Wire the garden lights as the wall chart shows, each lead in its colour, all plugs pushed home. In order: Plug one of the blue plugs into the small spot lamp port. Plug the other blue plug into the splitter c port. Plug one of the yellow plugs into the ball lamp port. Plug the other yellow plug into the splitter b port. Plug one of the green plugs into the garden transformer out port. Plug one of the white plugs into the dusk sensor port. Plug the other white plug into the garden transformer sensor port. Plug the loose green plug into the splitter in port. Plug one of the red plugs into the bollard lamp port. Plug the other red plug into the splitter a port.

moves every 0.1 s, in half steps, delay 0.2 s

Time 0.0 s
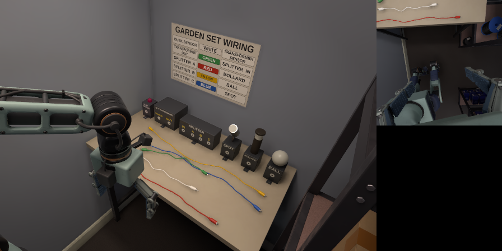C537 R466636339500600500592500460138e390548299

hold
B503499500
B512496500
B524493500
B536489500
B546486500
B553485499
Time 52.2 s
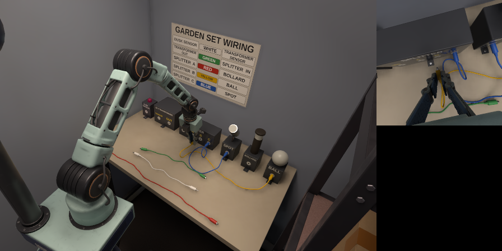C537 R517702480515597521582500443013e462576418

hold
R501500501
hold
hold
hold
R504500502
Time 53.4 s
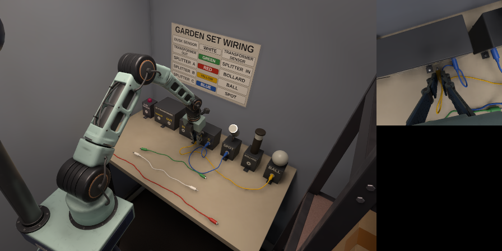C537 R521704483515597521581500441013e464579420

R507500507501500499500
R505498509
R507496510503500497500
R509496513
R512494516504500496500
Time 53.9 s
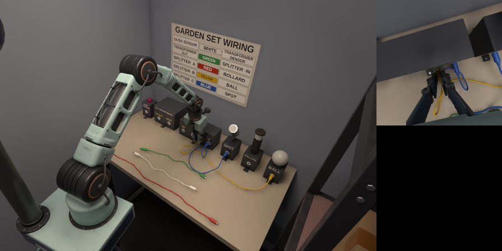C537 R522704484515597521581500441013e465580421

R512494516
hold
hold
R512494513504500496500
R515494519506500495500
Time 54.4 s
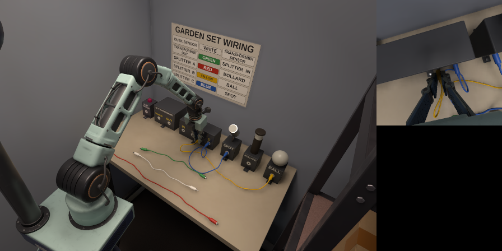C537 R523704485516596521581500441013e465581421

R517492522
R521492527507500493500
R522490531509500492500
R525488534
R524484532510500493500
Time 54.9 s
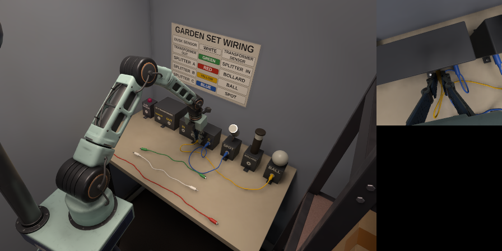C537 R523704486516596521581500441014e465582422

R524482532512500492500
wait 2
R520484525509500492500
R515488519506500495500
R511490515504500496500
R507494507503500497500
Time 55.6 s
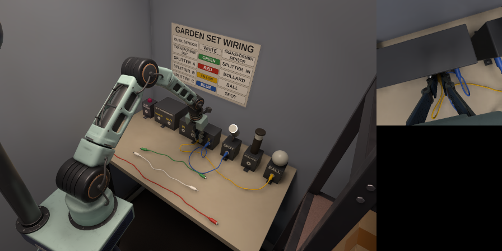C537 R524705487516596522581500441013e466583422

R503496503500500500500
R499500499499500501500
R497500497
hold
hold
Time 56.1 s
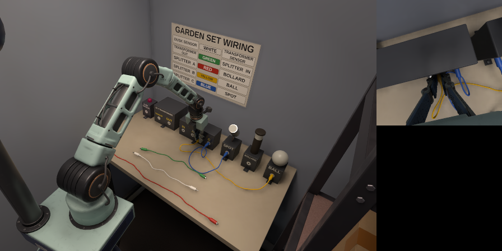C537 R524705487515597521581500441013e466582422

R497500497499500501514
hold
hold
hold
hold
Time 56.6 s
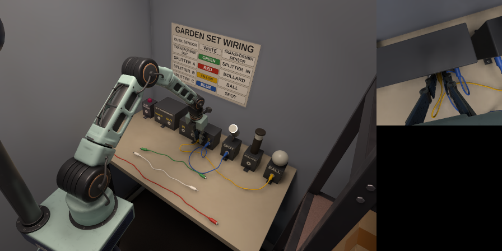C537 R524705487515597521581500441025e466582422

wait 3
R497492497500498500500
R495482494500496500505
R485474489500490500500
R475472487500482500500
R465476488500472500500
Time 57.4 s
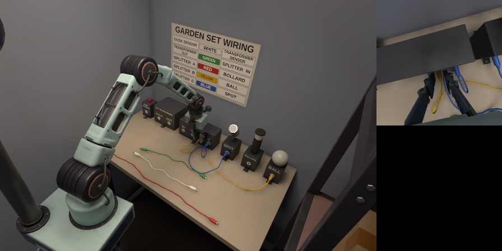C537 R523702486514597521582500443029e465581421

R460484488500466500500
R457490491500462500500e500478476
R455494492500460500500
R456498493499462501500
R458500492499464501500
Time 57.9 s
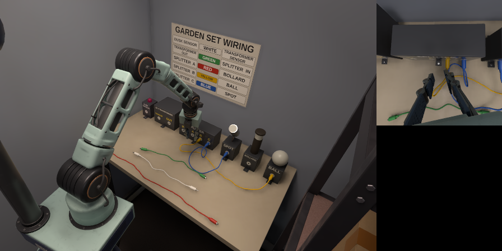C537 R512697483508596525595500470032e464573414

R456500493500462500500
R454500493500462500500
R454502493499462501500
R454502493499462501500
R454502493501462501500
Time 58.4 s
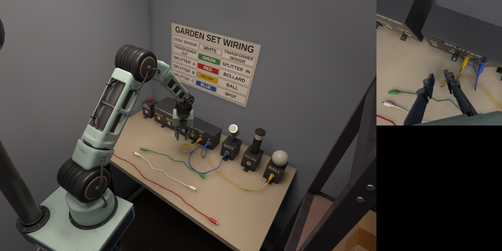C537 R500697481499597526600500506032e466570408

R455502492501462501500
R456502493500462500500
R455502495499462501500
R454502493499462501500
R455502492500462500500
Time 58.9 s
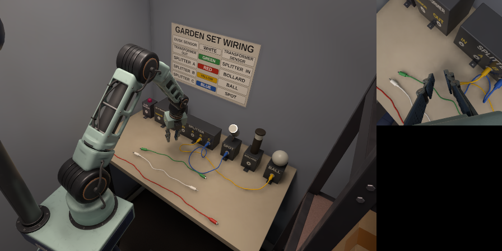C537 R487697479490597524591500541032e468568405

R455502492500462500500
R456502493499462501500
R454502493499460501500
R455502495500462500500
R455502492501462501500
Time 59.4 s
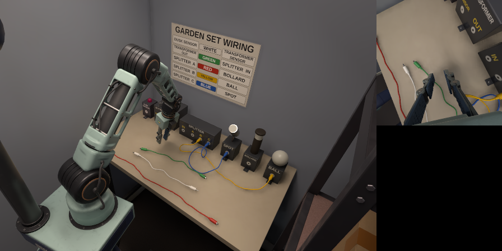C537 R475698477481597518570500572032e469568404

R455502492501462501500
R456502493500462500500
R454502493499462501500
R456502493499470501500
R459500494500476500500
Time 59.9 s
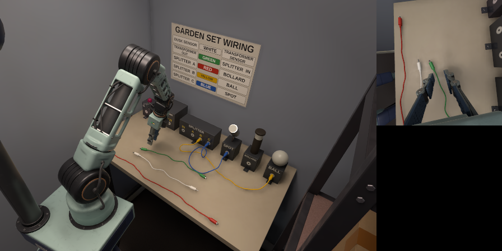C537 R462698475476596510539500592032e469569405

R466500495500484500500
R479500497500492500500
R490502498
hold
R500500500
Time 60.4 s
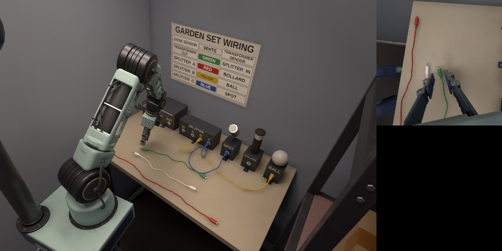C537 R453699473474596506523500597032e467569407

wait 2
R500506500
R500518500
R503534500500502500500
R503548500
R500548500
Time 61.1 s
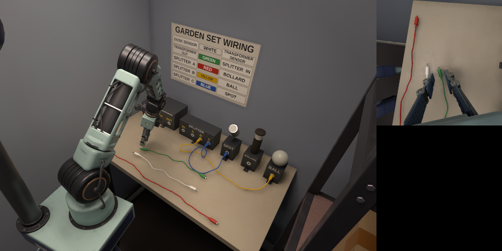C537 R453700473474596506523500597032e468570407

R499540501
R500528500
R500516500
R500506500
hold
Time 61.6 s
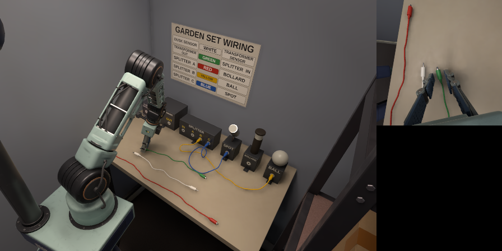C537 R454711474474596506524500597032e471576413

hold
R500502500500500500468
hold
hold
hold
hold
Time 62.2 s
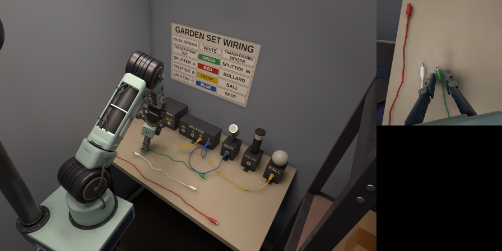C537 R454712473474596506524500597018e471577413

hold
hold
hold
R500492500500502500500
R500482500500504500500
R501476501500508500500
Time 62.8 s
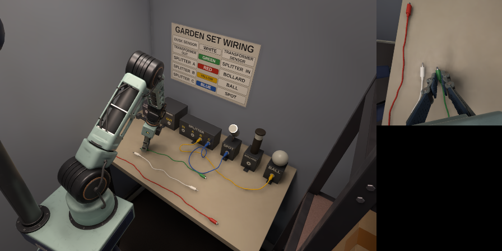C537 R454712473474596506524500597013e471577413

R501472504500514500500
R503472506500524500500
R504472507500532500500
R506474513500534500500
R509478519500536500500
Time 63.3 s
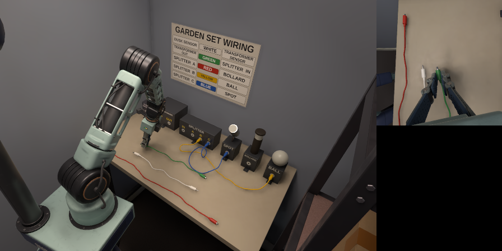C537 R454705474476596510539500592013e468572410

R511484525500538500500e474490501
R511488525500536500500e474492504
R513492526500536500500
R514494528500536500500
R513496526500536500500
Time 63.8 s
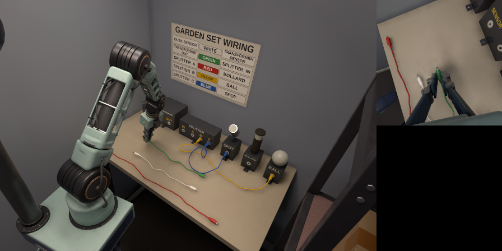C537 R457700480481597518568500573013e462568409

R513498526501538499500
R514500528501538499500
R514502528500536500500
R513504526500536500500
R514504528501538499500
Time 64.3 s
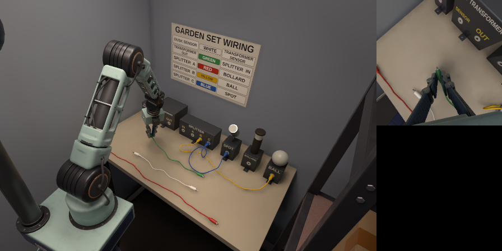C537 R461700488488596523589500545013e456568412

R514504528501538499500
R513504526500536500500
R513502526500536500500
R513504526500538500500
R514504528500538500500
